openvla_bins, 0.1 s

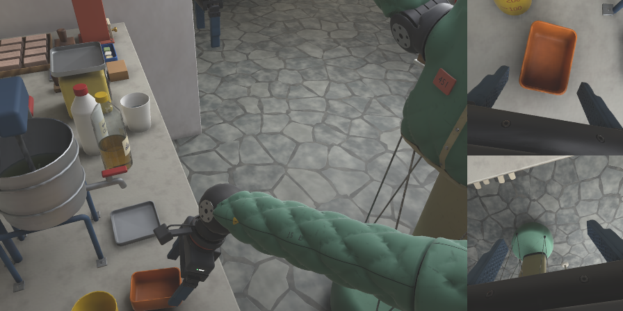R -63 -301 956, 1 77 64, -34 -60 72, 110. L -118 241 781, -49 72 50, -14 -63 76, 95. Camera 1593, -1 -77 -64

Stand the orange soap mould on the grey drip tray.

128 128 128 128 128 128 255 124 132 131 128 128 128 218
